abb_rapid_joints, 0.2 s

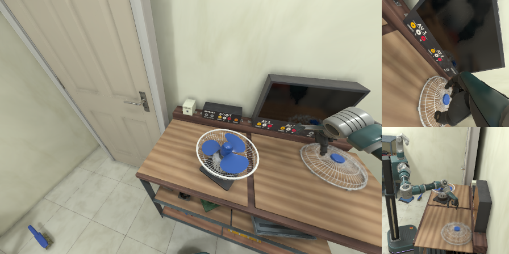R joints 126 101 -121 104 46 -78 32, 402 -607 170, -22 -33 -92, 84 -54 -1, 39, tips 15 10 124, 15 83 126, 6 44 75, -10 40 66, -21 39 60. Torso joints 715. Base. Camera 134 -18 594, 74 -10 -67, -14 -99 0
MoveAbsJ [125.7,100.6,-121.3,104.4,45.7,-77.9,32.2], vmax, fine, tool0;
g_MoveTo 38.9;
Set_thumb [14.9,9.6,124.4];
Set_index [15.1,83.3,125.6];
Set_middle [6.2,43.6,74.6];
Set_ring [-10.0,40.0,65.7];
Set_little [-21.0,39.3,59.6];
Set_torso [715.4];
Set_base [0.0,0.0,0.0];

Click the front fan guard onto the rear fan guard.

MoveAbsJ [122.8,103.5,-120.4,97.7,46.0,-65.6,18.2], vmax, fine, tool0;
g_MoveTo 38.6;
Set_thumb [15.0,10.3,124.3];
Set_index [15.3,84.1,125.6];
Set_middle [6.0,43.7,74.9];
Set_ring [-10.1,40.1,65.4];
Set_little [-20.6,39.3,59.7];
Set_base [0.1,-0.1,0.0];
